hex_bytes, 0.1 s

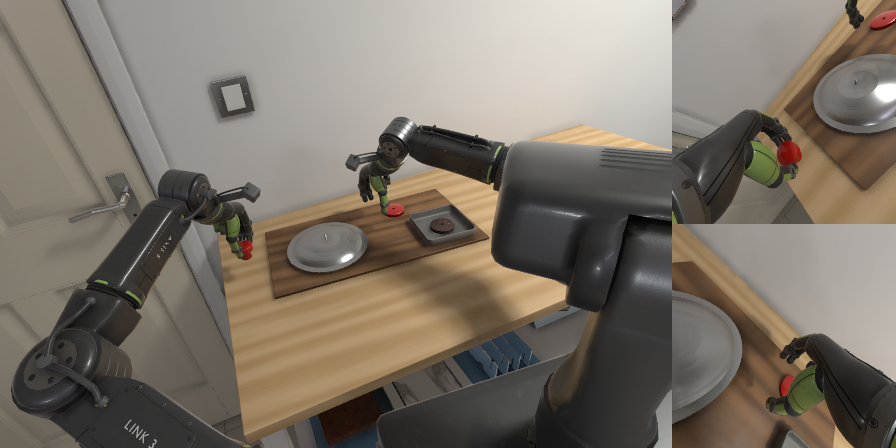R 36 467 789, 2 100 1, -43 0 90, 64, tips 15 7 125, 24 86 125, 6 86 125, -10 40 66, -22 39 59. L -267 439 628, 0 100 0, -2 0 -100, 32, tips 15 -22 124, 24 -69 125, 6 -69 125, -10 -43 56, -22 -42 51. Base. Camera 531, -8 55 83, 99 14 0

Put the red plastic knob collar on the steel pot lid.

76B81F8158057FB85F565800800800800800800800800800800800800800800800800800800800800800D30800800800800800800800800800800800800800800800800800800
